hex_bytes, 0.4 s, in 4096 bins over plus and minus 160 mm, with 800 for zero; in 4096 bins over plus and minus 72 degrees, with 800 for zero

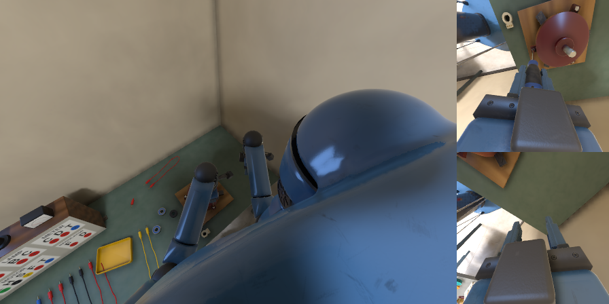R 96 750 417, 0 100 0, 4 0 100, 52. L -74 738 266, 0 100 0, -28 0 96, 30. Base. Camera 951, 0 83 56, 100 0 0

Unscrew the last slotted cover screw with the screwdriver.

80080080080080080073880B7FB79A7F48047DDC92800800800
